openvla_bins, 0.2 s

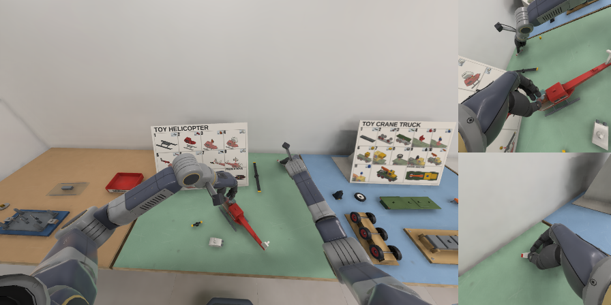R 298 49 843, -31 16 94, 88 -33 35, 0, tips 16 37 124, 16 54 124, 7 44 68, -10 41 60, -22 40 54. L -8 169 574, 0 77 64, -81 38 -45, 6, tips 15 -36 124, 24 -57 126, 6 -58 125, -10 -40 66, -21 -39 60. Base. Camera 601, 0 -77 -64

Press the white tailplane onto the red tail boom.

128 129 129 128 128 128 0 128 128 128 128 128 128 128 128 128 128 128 128 128 128 128 128 128 128 128 128 128 18 128 128 128 128 128 128 128 128 128 128 128 128 128 128 128 128 128 128
